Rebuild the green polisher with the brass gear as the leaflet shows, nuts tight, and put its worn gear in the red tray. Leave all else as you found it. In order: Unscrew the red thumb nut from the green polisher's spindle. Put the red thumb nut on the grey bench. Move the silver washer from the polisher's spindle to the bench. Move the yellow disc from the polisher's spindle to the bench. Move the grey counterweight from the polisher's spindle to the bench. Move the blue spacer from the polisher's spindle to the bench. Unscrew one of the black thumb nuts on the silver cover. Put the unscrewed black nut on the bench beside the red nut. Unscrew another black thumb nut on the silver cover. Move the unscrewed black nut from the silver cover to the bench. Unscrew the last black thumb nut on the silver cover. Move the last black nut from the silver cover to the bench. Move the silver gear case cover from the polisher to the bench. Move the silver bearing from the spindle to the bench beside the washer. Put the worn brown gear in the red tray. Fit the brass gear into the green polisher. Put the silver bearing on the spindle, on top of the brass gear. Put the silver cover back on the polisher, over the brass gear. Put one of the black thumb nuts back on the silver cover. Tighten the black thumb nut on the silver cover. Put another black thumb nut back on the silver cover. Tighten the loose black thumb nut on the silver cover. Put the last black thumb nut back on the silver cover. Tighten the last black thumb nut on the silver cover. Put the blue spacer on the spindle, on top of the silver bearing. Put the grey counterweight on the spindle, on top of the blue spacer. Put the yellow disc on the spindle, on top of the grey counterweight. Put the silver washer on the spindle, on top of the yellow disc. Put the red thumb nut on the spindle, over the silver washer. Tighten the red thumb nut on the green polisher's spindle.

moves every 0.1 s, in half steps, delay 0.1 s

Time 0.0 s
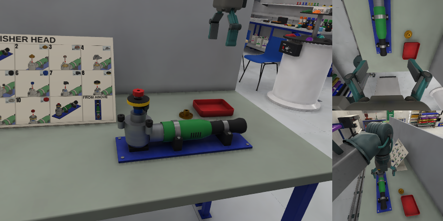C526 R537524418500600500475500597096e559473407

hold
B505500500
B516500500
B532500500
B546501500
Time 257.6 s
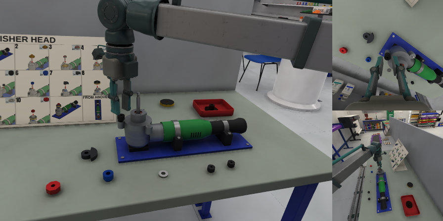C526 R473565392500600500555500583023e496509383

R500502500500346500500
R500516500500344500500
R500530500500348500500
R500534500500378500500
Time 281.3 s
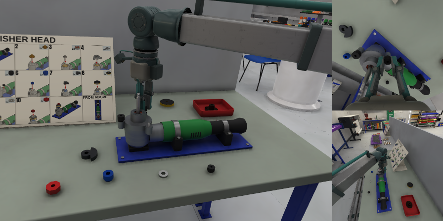C526 R487570406500600500561500579018e509514395

R499504501500666500500
R499504501500666500500
R499504501500658500500
R500504503500624500500
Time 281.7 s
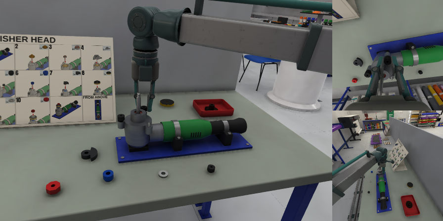C526 R487570406500600500600500501018e509514395

R501504501500582500510
R501504501500544500505
hold
R500500500
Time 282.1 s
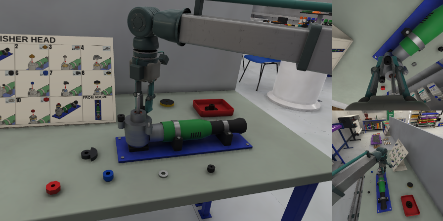C526 R487570406500600500586500448023e509514395

hold
hold
hold
R500486500500450500500
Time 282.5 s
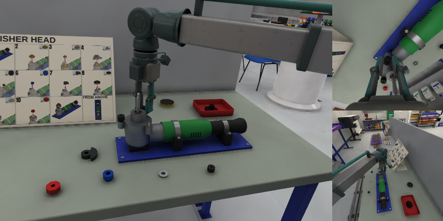C526 R487570406500600500584500446023e509514395

R500474500500400500500
R500466500500358500500
R500468500500344500500
R500478500500342500500
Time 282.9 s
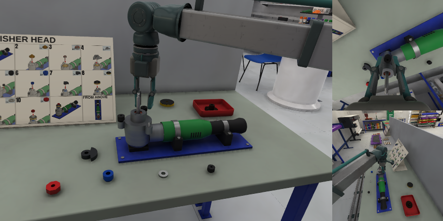C526 R487567406500600500600500493023e509511395

R500488500500342500500
R500496500500342500500
R500498500500344500500
R500500500500344500500
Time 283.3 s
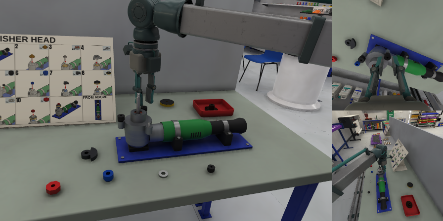C526 R487565406500600500570500572023e509509395

R500500500500344500500
R500500500500342500500
R500500500500344500500
R500500500500344500500
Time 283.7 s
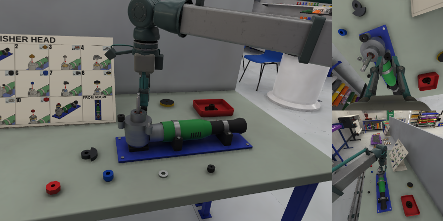C526 R487565406500600500491500600023e509509395

R500500500500344500500
R500500500500344500500
R499502499500342500500
R499516499500340500500
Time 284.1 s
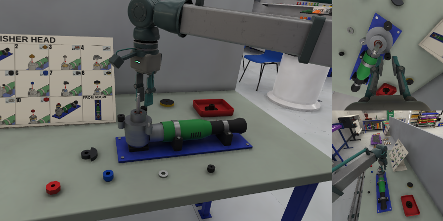C526 R487565406500600500413500550023e509509395

R500530500500346500500
R500534500500378500500
R500526500501418501492
R500516500501456501500
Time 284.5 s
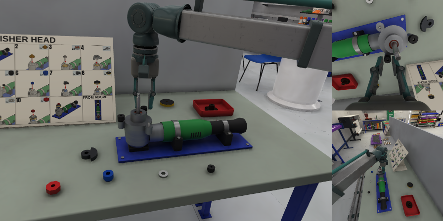C526 R487568406500600500401500485023e509512395

hold
hold
R500504500500506500500
R500504500500548500496
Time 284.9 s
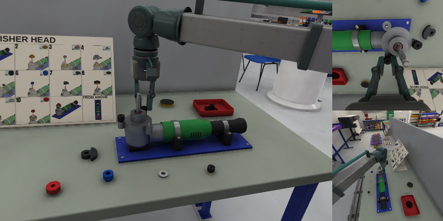C526 R487569406500600500404500472018e509513395

R500504500500598500500
R500504500500636500500
R500504500499654499500
R500504500499660501500
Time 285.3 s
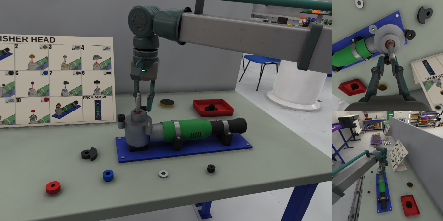C526 R487569406500600501402500521018e509513395

R500504500499664501500
R500504500499664501500
R500504500499664499500
R500504500499664499500
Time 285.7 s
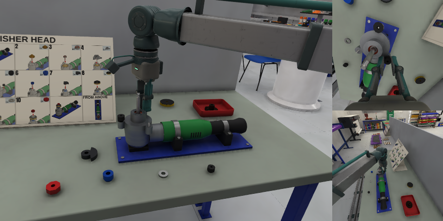C526 R487569406499600500453499588018e509513395

R500504500499664499500
R500504500500664500500
R500504500500664500500
R500504500500664500500
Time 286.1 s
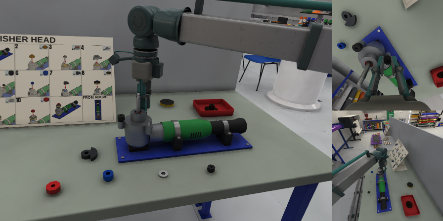C526 R487569406500600500538500592018e509513395

R500504500499664501500
R500504500499664501500
R500504500499664501500
R500504500500664500500
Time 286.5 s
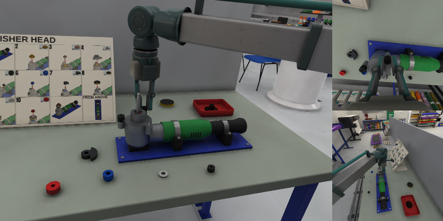C526 R487570406500600500596500529018e509513395

R500504500500656500500
R500504500500620500500
R500504500500576500510
R500502500500536500505
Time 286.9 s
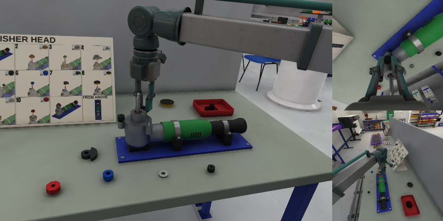C526 R487570406500600500589500454018e509513395

hold
hold
hold
hold
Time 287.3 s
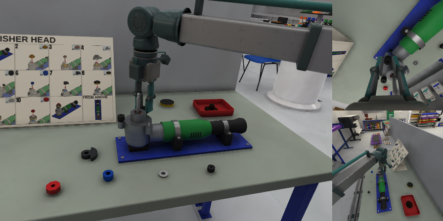C526 R487570406500600500584500445023e509514395

R500500500
R500500500500494500500
R500490500500452500500
R500480500500402500500
R500470500500362500500
R500470500500346500500
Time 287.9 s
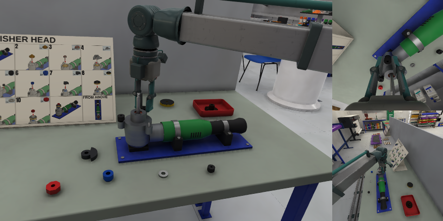C526 R487569406500600500593500463023e509512395

R500478500500342500500
R500488500500342500500
R500496500500344500500
R500500500500346500500
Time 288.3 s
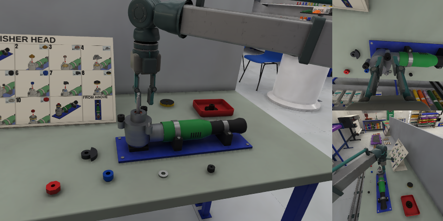C526 R487565406500600500589500545023e509509395

R500500500500346500500
R500500500500346500500
R500500500500346500500
R500500500500346500500
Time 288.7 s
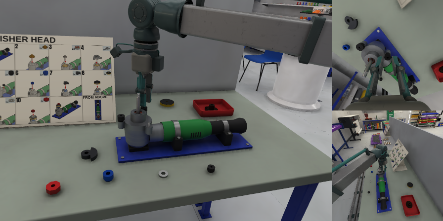C526 R487565406500600500525500597023e509509395

R500500500500346500500
R500500500501344501500
R500500500501344501500
R500502500501344501500
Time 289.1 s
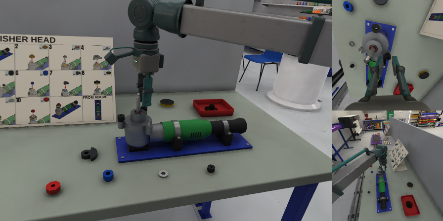C526 R487565406500600499445500583023e509509395

R500516500501342499500
R500530500501346499500
R500534500500378500500
R500526500500418500492
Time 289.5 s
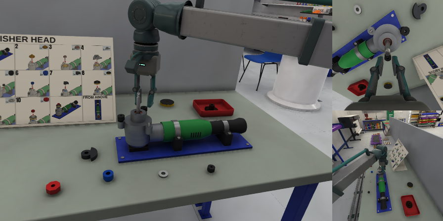C526 R487567406500600500401500512023e509511395

R500516500500458500500
hold
R500504500500494500500
R500504500500506500500
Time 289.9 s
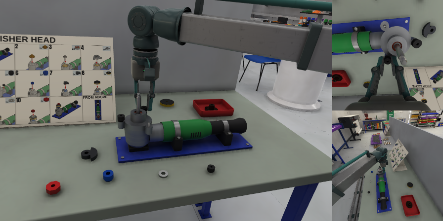C526 R487570406500600500403500477018e509513395

R500504500500548500496
R500504500500596500500
R500504500500634500500
R500504500500654500500
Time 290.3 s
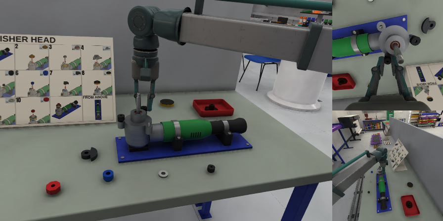C526 R487570406500600500400500495018e509513395

R500504500500660500500
R500504500500662500500
R500504500500662500500
R500504500500662500500
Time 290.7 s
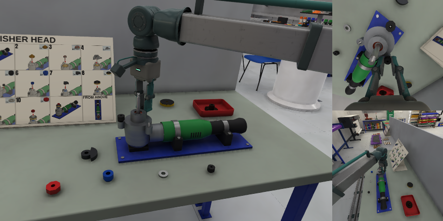C526 R487570406500600500437500578018e509513395

R500504500499662501500
R500504500499662501500
R500504500499662501500
R500504500500662500500
